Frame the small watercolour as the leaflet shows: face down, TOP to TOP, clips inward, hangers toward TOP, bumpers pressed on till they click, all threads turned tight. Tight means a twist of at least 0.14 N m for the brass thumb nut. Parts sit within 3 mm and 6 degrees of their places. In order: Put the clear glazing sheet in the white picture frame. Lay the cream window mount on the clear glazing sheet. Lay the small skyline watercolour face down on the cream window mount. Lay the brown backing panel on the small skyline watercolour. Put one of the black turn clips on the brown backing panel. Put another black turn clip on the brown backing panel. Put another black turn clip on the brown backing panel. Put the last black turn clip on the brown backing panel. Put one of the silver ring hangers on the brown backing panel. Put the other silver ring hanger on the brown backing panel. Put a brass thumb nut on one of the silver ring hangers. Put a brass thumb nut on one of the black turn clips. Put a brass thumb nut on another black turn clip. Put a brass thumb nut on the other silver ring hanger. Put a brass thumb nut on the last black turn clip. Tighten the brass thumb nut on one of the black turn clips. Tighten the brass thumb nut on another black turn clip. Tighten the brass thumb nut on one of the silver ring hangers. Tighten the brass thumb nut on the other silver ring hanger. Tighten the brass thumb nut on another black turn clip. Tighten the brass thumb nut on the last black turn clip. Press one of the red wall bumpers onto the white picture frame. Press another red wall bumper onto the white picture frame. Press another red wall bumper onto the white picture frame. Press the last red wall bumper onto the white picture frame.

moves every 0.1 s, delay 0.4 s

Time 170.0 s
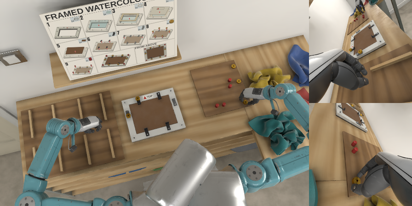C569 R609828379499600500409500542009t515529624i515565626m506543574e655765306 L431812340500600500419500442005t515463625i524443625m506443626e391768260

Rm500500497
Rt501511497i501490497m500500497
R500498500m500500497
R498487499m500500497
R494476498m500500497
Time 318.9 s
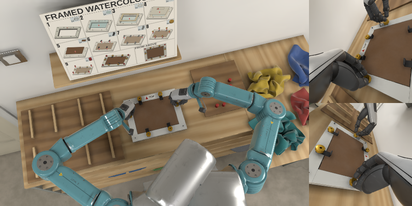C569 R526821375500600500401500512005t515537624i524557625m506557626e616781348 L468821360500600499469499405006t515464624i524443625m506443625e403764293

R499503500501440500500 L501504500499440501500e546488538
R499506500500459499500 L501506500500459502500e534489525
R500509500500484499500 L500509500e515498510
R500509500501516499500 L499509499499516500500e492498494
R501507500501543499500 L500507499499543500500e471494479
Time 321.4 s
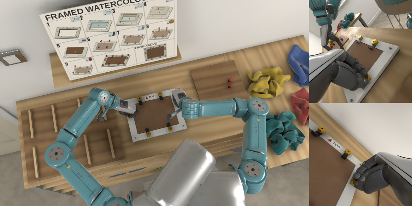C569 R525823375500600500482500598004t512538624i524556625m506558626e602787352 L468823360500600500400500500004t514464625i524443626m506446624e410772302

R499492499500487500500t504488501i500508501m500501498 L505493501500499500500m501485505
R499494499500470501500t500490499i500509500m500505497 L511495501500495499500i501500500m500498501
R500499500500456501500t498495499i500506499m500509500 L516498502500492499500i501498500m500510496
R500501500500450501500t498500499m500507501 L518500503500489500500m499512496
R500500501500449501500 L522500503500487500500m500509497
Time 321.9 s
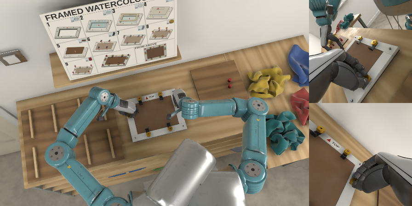C569 R525822375500600500483500599008t517535625i524558625m506558626e602787352 L468822360500600500400500501008t515463625i523444625m507435629e410771302

R500499501500449501500t499501500m500501501 L525499503500485500500
R500500501500449501500i500500501 L528499504500484500500m500502499
R500500501500450501500 L529499504500484500500e507490508
R500501501501449501500 L528500503500484499500
R500501501501448501500 L526499503501485499500
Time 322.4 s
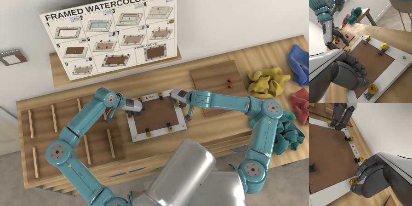C569 R525821374501600500420501561022t516528624i524565625m506565625e615783348 L476820361500600499401500485006t515463625i524443625m506441626e411770303

R499501500500447500500 L520503502501488500500
R499500500500447500500 L513507502500492500500
R499500500500451500500e456491512 L507510501
R500501500500459499500 L503510501
R500503500501472499500 L501510500
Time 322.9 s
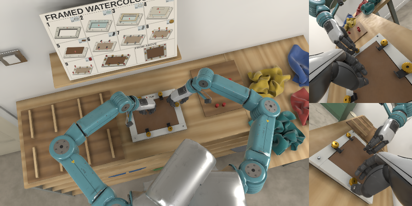C569 R525821375500600501404500473022t515528624i524565626m506565625e609782351 L491820363500600500409500458005t515463625i524443625m506443625e415766308

R500506500501486499500 L500511499
R501509500 L500511500
R501510500 L500510500500499500500
R500507500 L499510500
R499504501
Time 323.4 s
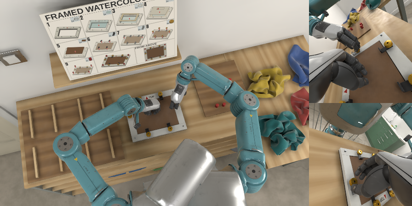C569 R525821375499600500451499413022t515528624i524565626m506565625e589780356 L495824364500600499413500451005t515463625i524443625m506443625e417767310

hold
hold
hold
Lt499501500
hold
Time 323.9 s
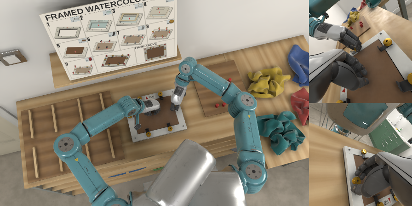C569 R525825375500600500454500411022t515528624i524565626m506565625e588781356 L495826364500600500413500450005t516463624i524443625m506443625e417769310

R500500502 Lt498501500
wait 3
R501500501t500505500i500494500m500495500
R501500500500501500500
Rt500505500i500493499m500495500 Lm500499500
Rt500501500i500497499m500499500
R500501501500501500500t501509497i499495498m500496498
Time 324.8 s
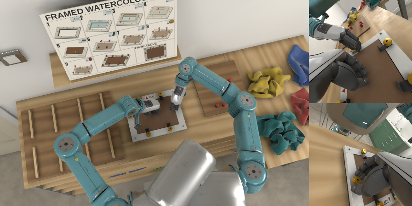C569 R525825375500600501454500411022t515528624i524565626m506565625e588781356 L495826364500600500413500451005t516464624i524443625m506443625e417769310

R500501501500503500500t502519494i498491497m500491496
R500501501499510500500t503524490i497488495m499488494
R500500501499518500500t502520493i498490497m499490496 Lt500496499i499501500m500502499
R500500501500523501500t503515495i498492498m500492497 Lt500492498i499503499m500504499
R500500501500524501500t504518494i498491497m500491496
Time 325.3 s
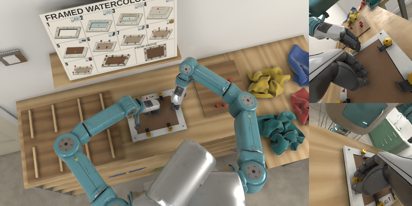C569 R525825375500600501452501412014t515532624i524560625m506561625e589781356 L495826364500600500413500451006t516464624i524443625m506442625e417769310

R499500502500524500500t506520492i498490496m500490495e523501495
R499500502500524500500t506523491i498489495m499488494 Lt499502501i501498501m500497501
R499500502500524501500i497490496
R500500502500524501500t507523491
R500500502500524501500
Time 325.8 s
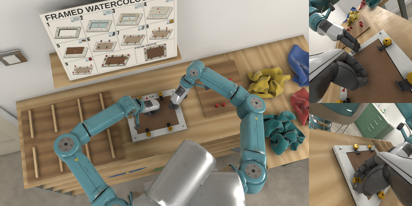C569 R526825375500600500425500434012t513533624i524559625m506561625e598783354 L494826364500600500413500450001t516462624i523446624m506446624e417769310

R499500502500523500500 Lt499501500
R499500503500518500500e512496496
R500500503500512500500t510523492i498489496
R500500502500509500500 Lt499501501
R500500501500508500500 Li500499500
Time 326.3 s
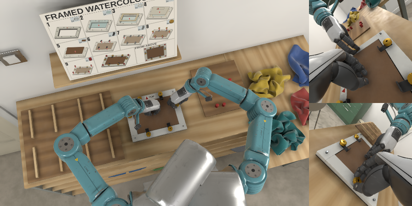C569 R526825374500600500404500471012t511533623i524559625m506562625e609784351 L495826364500600500413500451005t515463624i524444625m506443625e417769310

R500500500500508500500t510522491i497487495
R500500500500507500500
R500500501500505500500 L499510499t498501500
Rt511523491m500490496
hold
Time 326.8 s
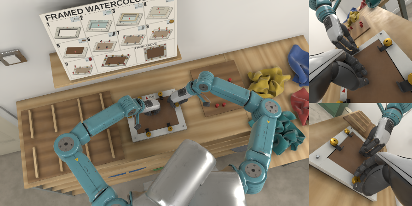C569 R525825375500600501400500491011t511534624i525560625m506560624e613783349 L495826364500600500413500451005t516464625i524443625m506443625e417768310

hold
R500500501500497500500t508528488i496484494m500488494
R500500502500494500500t504522491i497487495m500490495
R500500502500495500500t500507498i499496499m500496499
Rt499499500i500500499m500501500
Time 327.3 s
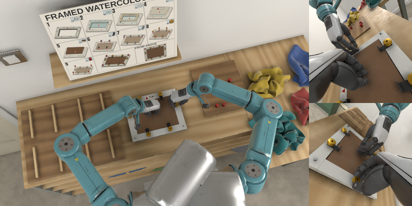C569 R525825375500600501400500496011t517534624i525560625m506560625e614783349 L495826364500600500413500451005t515464624i524443625m506443625e417768310

Rt499498500i500501500m500502500
Rt499498500i500501500m500502500
R500501501t499498500i500502500m500502500
Rt499497500i499502500m500503500
Ri499502500
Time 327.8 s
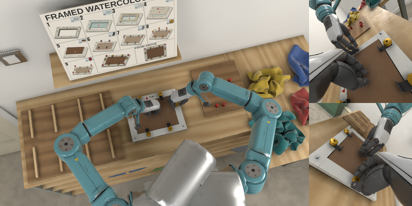C569 R525825375499600501400500490014t518532624i525562625m506561625e613783349 L495826364500600500413500451005t515463624i524443625m506443625e417768310

Rt500499500m500501500
Rt499500500
R500501501499497500500t499500500
R500501501499482500500t498499500m501500500
R500501501500464500500m501501500
R499501501500451500500
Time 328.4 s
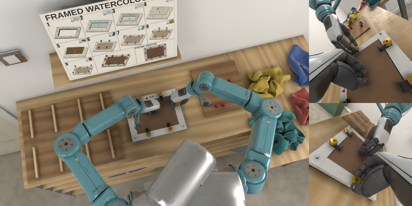C569 R525825375500600501400500491021t518529624i524565626m506565625e613783349 L495826364500600500413500451005t515464624i524443625m506443625e417768310

R499500501500447500500
R498500500500453500500e456491511
R499500500500464500500
R500501501500480499500
R500501501500493499500
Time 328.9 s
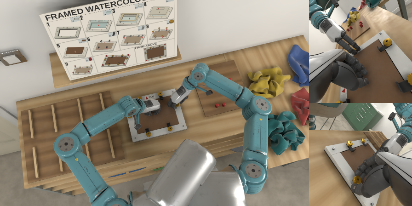C569 R526825375499600500414500448022t516528624i524565626m507565625e603784352 L495826364500600500413500451006t515464624i524443625m506443625e417768310

hold
hold
Rt499502500i499496499m500497500
R499502501t499504500i499494499m500495500
R499502501500501500500i500494500m500495500
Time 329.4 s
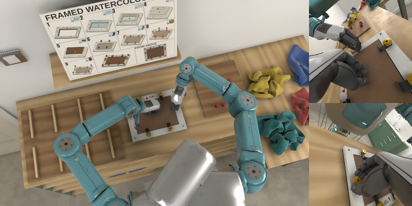C569 R525825375499600500453499412022t516528624i524565626m507566625e588781356 L495826364500600500413500451006t515464624i524443625m506443625e417768310

Rt500501500i500501500m500495500
R500501501500501500500t501504499i499499499m500498499
R500501501500503500500t501514496i498494498m499495497
R500501501500512500500t502517494i499492497m499493496
R500501501500522500500t501516495i499493498
R500500501500527500500i499493498m500492497
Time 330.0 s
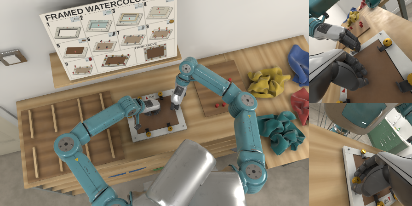C569 R525825375499600500452500412016t515530624i524561626m507562626e589781356 L495826364500600500413500451005t515464624i524443625m506443625e417768310

R500500501499528500500 Lt499501501
R500501502499528501500t504515495e527501494
R500500502500528501500t505516495m499491496
R500500502500528500500t506517495i498493498m499490496
R499501502500528500500t507519494i498491497m499489495
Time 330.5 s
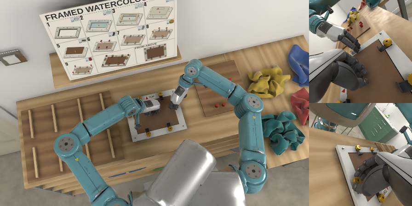C569 R525825375500600500431500428013t513533623i524560625m506562625e596783354 L495826364500600500413500451006t515464624i524443625m506443625e417768310

R499501502500529500500t508521492i498490496m500488494
R499500502500527500500t510521492
R500500501499517501500m499489495
Ri497489496m499490496 Lt499502500
R500500500500501500500
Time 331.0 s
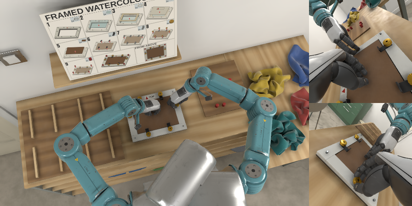C569 R525825375500600500404500471012t510533623i524559625m506561625e609783351 L495826364500600500413500451005t515463625i524443625m506443625e417769310

Rt512520492i497488495
hold
Lt498501500
hold
hold
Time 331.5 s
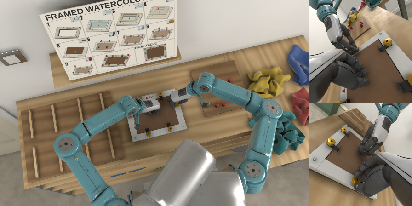C569 R525825375499600500400499496010t510535623i524560625m506559624e614783349 L495826364500600500413500451006t515464625i524443625m506443625e417769310

R499500501500490499500t513526489i496484494m499490495
R499500502500483499500t511520492i497487495m499492496
R499500502500486500500t503507498i499496499m500497499
Rt498500500i501500500m501502501
Rt498499500i500501500m501504501 Li500501500
Rt498498499i500501499m500504500
Rt499498499i499502499m500504500
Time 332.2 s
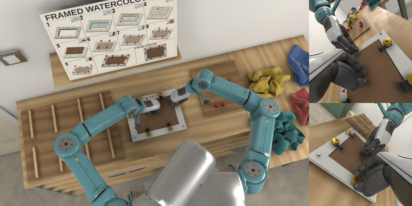C569 R525825376499600500402499481009t513534623i524561625m505556623e611783350 L495826364500600500413500451006t515464624i524443625m506443625e417769310

hold
Rt500499500i500501500
Rt502498501m500502501
Rt503498502i500500501m500503501
R500501501499498500500t504498502
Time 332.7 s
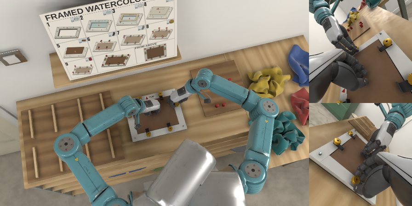C569 R525825376499600500402499479016t510531622i525564624m506561624e610783350 L495826364500600500413500451005t515464624i524443625m506443625e417769310

R500501500500484499500i499501501 Lt499500501i500500501
R500501500500468499500e475497509
R500501500500456500500
R500501500500453500500 Li500499500
R499501500500458500500 Li500498500
R499501500500468499500
R500500500500482499500 Lt499501500
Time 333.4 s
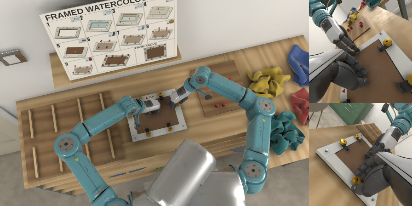C569 R525825375500600500410500457022t514528625i524565626m506565625e605783352 L495826364500600500413500451005t515463625i524444626m506443625e417768310

R500500501 Li500499500
hold
Lt499501500
R500501501t501504500i500496500m500498501
Rt501506500i500493500m500496501
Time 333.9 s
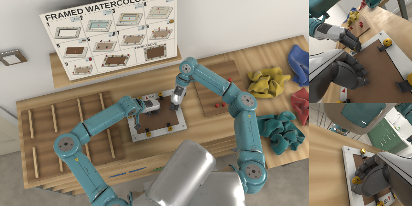C569 R525825375500600500453500412022t515528625i524566626m506565625e588781356 L495826364500600500413500451005t515463625i524443626m506443625e417768310

R501501501500501500500t500506500m500495500 Lt499501500
Rt500500499i500497499m500494499
R500501501500501500500t501506498i499495498m500497498 Li500500499
Rt502516495i498491497m500493497
R500501501500503500500t503525491i498488496m500490495
R500501501500510500500t503526490i498486495m500488494e512499499
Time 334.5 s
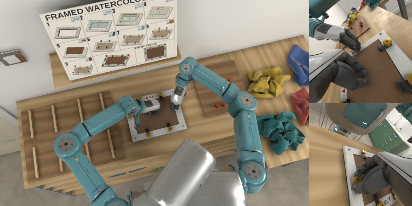C569 R525825375500600500453500412016t515531625i524562626m506562626e588781356 L495826364500600500413500451005t515463624i524443626m506443625e417768310

R500501501500518500500 Li500500501
R500500501500523500500
R500500501500524500500i497488496
R500500502500523501500i497489496m498487494
R500500502500523501500
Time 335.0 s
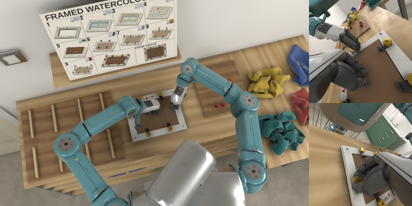C569 R525825375500600500444500417012t515533624i525559625m507561625e590781356 L495826364500600500413500451005t515463624i524443625m506443625e417769310

R500501502500524500500t507524491m499486494
R499500502500524500500e520498494
R499500502500524501500
R499500502500522501500 Li501500500
R499500502500514500500t511523491m498486494
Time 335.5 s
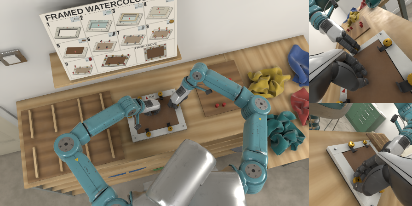C569 R526825375500600500415500448010t511534623i525558625m506562625e602783353 L495826364500600500413500451006t515464624i523443625m506443625e417769310

R499500503
Rt514523491 Lt499500501
Li500499500
Rt515524491
hold
